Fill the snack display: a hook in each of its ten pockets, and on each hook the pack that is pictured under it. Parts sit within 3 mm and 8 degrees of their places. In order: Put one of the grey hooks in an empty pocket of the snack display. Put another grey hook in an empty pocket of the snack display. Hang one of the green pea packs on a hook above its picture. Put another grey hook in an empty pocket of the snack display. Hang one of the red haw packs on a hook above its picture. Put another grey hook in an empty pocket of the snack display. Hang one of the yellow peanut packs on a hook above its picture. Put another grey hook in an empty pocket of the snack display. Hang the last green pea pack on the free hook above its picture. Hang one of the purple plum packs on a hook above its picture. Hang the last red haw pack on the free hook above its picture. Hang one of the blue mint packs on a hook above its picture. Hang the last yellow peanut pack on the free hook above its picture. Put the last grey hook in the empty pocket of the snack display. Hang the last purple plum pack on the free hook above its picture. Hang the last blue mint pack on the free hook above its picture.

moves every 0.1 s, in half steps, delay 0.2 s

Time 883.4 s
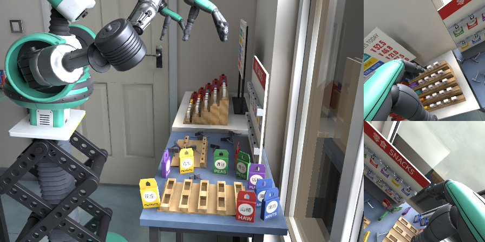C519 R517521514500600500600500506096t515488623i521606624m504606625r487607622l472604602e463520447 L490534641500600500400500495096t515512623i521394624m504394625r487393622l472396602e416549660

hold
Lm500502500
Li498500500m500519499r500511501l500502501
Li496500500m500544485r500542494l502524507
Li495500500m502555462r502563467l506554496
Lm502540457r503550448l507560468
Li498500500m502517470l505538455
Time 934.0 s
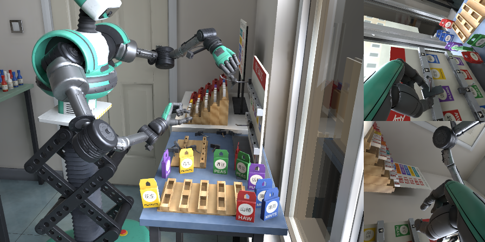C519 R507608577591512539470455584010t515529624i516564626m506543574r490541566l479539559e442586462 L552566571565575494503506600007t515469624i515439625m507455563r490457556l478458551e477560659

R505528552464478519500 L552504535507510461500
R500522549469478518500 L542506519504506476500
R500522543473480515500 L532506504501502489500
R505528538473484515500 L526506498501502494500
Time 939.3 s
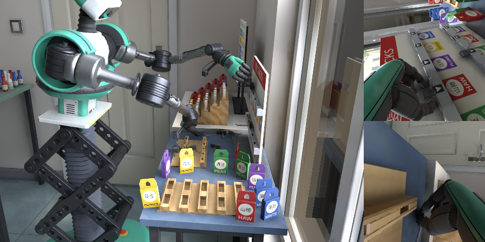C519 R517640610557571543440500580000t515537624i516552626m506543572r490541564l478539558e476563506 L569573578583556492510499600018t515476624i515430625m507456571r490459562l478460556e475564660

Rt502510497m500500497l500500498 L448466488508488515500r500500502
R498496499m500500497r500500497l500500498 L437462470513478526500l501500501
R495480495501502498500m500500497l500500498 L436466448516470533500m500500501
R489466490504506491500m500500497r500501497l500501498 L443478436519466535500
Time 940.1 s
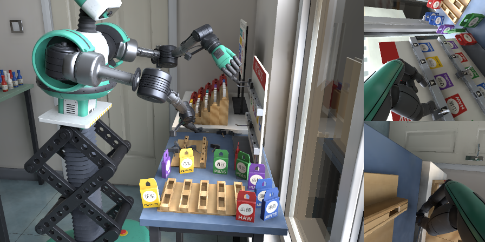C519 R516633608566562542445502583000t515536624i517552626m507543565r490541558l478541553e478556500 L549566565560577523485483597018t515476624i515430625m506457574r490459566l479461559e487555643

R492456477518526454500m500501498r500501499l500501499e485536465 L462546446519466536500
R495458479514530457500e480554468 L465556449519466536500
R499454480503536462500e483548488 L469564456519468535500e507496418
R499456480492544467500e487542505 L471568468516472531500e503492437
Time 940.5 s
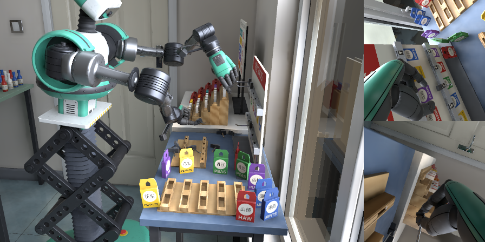C519 R514622603588532535461505592000t515536624i517552626m506545563r490542556l478542551e475560493 L540575554530584545470464588018t515476624i515430625m506457574r490459566l478461559e492552624

R503454479487548470500e488544517 L483556488512480522500e499496463
R503456479483548473500e490540527 L491542504508486515500e498506482
R504452476482548478500 L496526507
R507448471477546483500
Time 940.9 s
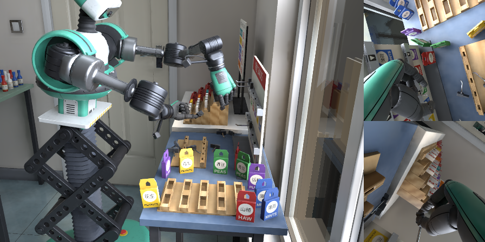C519 R515612598599512506492515599000t515536624i517552626m506545562r490542556l478542551e473569495 L534587549504582557464448578018t515476624i515430625m506457574r490459566l478461559e492551614

R509446463471544493500 L500500500500500500500
R511444454467544500500
R516450438466542504500
R519464425467540506500e509478504
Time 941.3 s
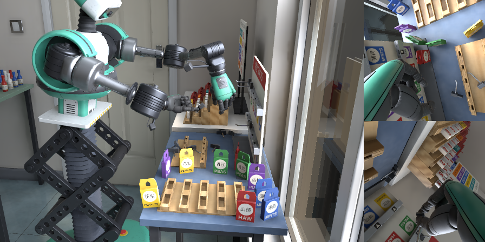C519 R517600588596501471527534590000t515536624i517552626m506545562r490542556l478542551e474568501 L534589550501582558464446576018t515476624i515430625m506457574r490459566l478461559e492552614

R523494410470536505500e505484486
R528522403475532506500
R536538403483524504500
R541536414488518503500
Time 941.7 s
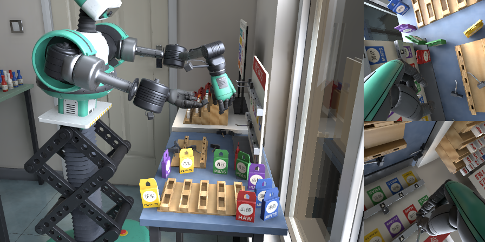C519 R520597573587496451544551574000t515536624i517552626m506545562r490542556l478542551e475565498 L534589550501582558464447576018t515476624i515430625m506457574r490459566l478461559e492552614

R538524437494510499500
R531510459
R518502481
R507500494
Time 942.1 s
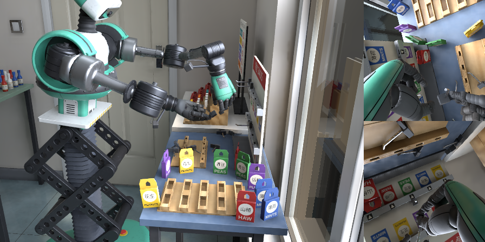C519 R527603557581493442551557565000t515536624i517552626m506545562r490542556l478542551e473565491 L534589550501582558464447576018t515476624i515430625m506457574r490459566l478461559e492552614

hold
hold
Rt503511497i502491497r499501500 L500500500498500500500
L499508502495504503500
L499514506491506504500
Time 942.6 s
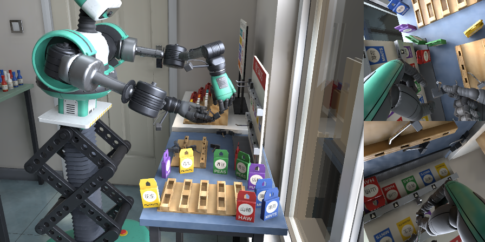C519 R528603555581493442551557565000t515537624i517552626m506545562r490543556l478542551e473565490 L534589550501582558464447577018t515476624i515430625m506457574r490459566l478461559e492552614

L498520509489508505500
L500520510489508505500
L499530515493506504500
L500534518497502503500
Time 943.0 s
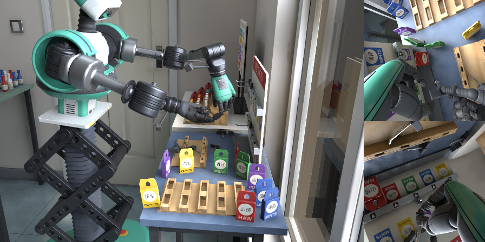C519 R528603555581493442551557565000t516537624i518553626m506545562r489543556l478542551e473565490 L533592551502585552468451581018t515476624i515430625m506457574r490459566l478461559e491555619

L499526515
hold
hold
hold
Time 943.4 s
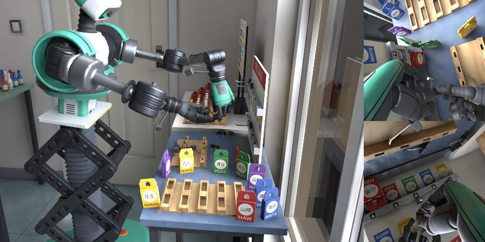C519 R528603555581493442551557565000t516537624i518553626m506545562r489543556l478542551e473565490 L534598554501586550471452583018t515476624i515430625m506457574r490459566l478461559e490558622

Lt500495500i500505500
Lt500489500i500511500
Lt500489500i500511500
Lt500496499i500504499
Lt501493497i501507497m500500498r500500498l501499498
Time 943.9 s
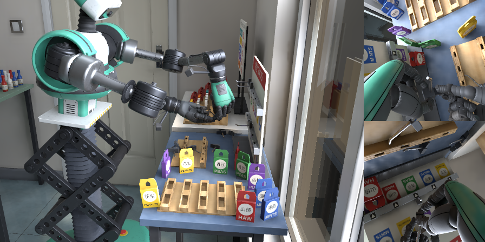C519 R528603555581493442551557565000t516537624i518553626m506545562r489543556l478542551e473565490 L534598553501586550471452583007t515469625i515437626m506457574r490459566l478461559e490558622

Lt501487495i502512495m500500497r500500497
Li502512496m500500497l501500497
Li502512496m500500497r500500497l501500498
Lm500500497r500500497l500500498
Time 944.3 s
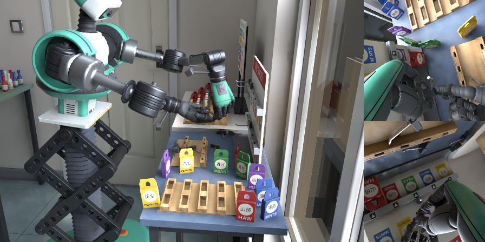C519 R528603555581493442551557565000t516537624i518553626m506545562r489543556l478542551e473565490 L534598553501586550471452583006t515468624i515438625m506457572r490459563l479461557e490558622

Lm500500497l500500498
Lm500500497r500500497l500500498
Rt501507497i500492497
Rt500502499i500497499 Lm500500497r500499497l500499498
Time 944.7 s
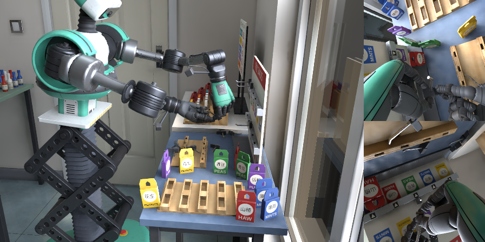C519 R528603555581493442551557565000t516537624i518553626m506545562r489543556l478542551e473565490 L534598553501586550471452583006t515468624i516438625m506456568r490459560l479461554e490558622

Rt500499500i500501500
Ri501502500 Lm500500497l500499498
Rt500499500i500502500 Lr499499498
Rt501498500i500502500
